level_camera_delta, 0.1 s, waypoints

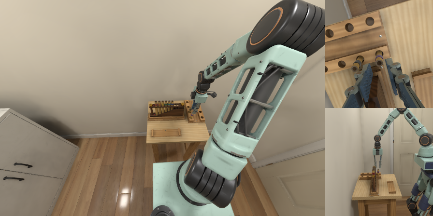R 230 622 481, 0 100 1, 3 1 -100, 29. Base. Camera 761, 0 78 62, 100 0 0

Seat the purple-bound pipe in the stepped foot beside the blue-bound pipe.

R500500500500500500500 B500500500
